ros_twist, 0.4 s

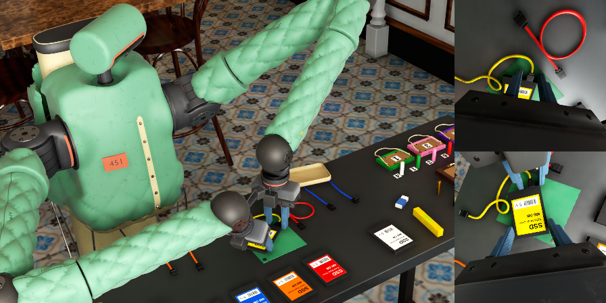R 565 140 19, -29 44 -85, 83 56 0, 69. L 526 231 15, 0 0 -100, 83 56 0, 32. Camera 1669 -486 1118, -74 39 -55, 50 86 -7

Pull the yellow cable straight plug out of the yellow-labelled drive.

right_twist: {linear: {x: 0.000, y: 0.000, z: 0.000}, angular: {x: 0.00, y: 0.00, z: 0.00}}
right_gripper: {position: 0.059}
left_twist: {linear: {x: 0.000, y: 0.000, z: 0.000}, angular: {x: 0.00, y: 0.00, z: 0.00}}
left_gripper: {position: 0.000}
